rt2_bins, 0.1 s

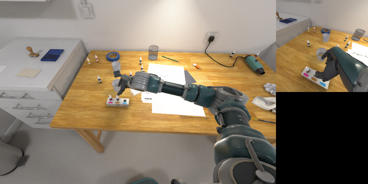R 590 -56 102, 13 52 -85, 97 -24 0, 32, tips 15 14 124, 15 79 126, 6 44 74, -10 41 66, -21 39 59. Base. Head -17 50. Camera 126 -27 615, 61 -19 -77, -29 -96 0

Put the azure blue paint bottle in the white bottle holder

0 144 133 133 130 127 127 169 128 128 128 128 128 128 128 128 128 128 128 128 128 128 128 128 128 128 128 128
